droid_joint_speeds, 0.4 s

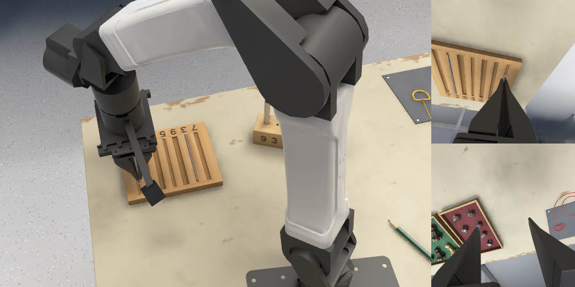R joints 1 2 99 77 92 3, 304 -297 135, 3 -3 -100, 3 100 -3, 75. L joints -51 8 113 49 80 -42, 252 540 43, 24 3 -97, -14 99 -1, 3. Camera -243 449 648, 66 -4 -75, -10 -99 -4

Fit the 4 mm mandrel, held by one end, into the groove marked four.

[0.00, 0.00, 0.00, 0.00, 0.00, 0.00, 0.00, 0.00, 0.01, 0.00, -0.04, 0.00, 0.00, 1.00]
